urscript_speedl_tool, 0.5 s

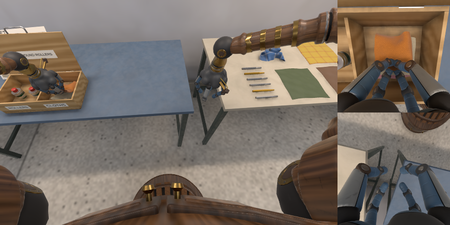R 217 644 514, 0 100 0, -89 0 45, 55, tips 0 -37 179, 37 0 179, 0 37 179, -37 0 179. L -681 715 597, -1 97 24, 66 -17 73, 4, tips 0 10 180, 11 3 182, -1 -13 181, -12 -4 181. Base. Camera 793, 0 86 52, 100 0 0

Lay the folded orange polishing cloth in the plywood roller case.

speedl(in_tool([0.000, 0.000, 0.000, 0.00, 0.00, 0.00]), a=5) # right
rq_move(184) # right
set_thumb([0.000, 0.000, 0.000]) # right
set_index([0.000, 0.000, 0.000]) # right
set_middle([0.000, 0.000, 0.000]) # right
set_ring([0.000, 0.000, 0.000]) # right
speedl(in_tool([-0.033, -0.034, 0.013, 0.13, -0.13, 0.00]), a=5) # left
rq_move(255) # left
set_thumb([0.000, 0.000, 0.000]) # left
set_index([0.000, 0.000, 0.000]) # left
set_middle([0.000, 0.000, 0.000]) # left
set_ring([0.000, 0.000, 0.000]) # left
set_base([0.000, 0.000, 0.000])
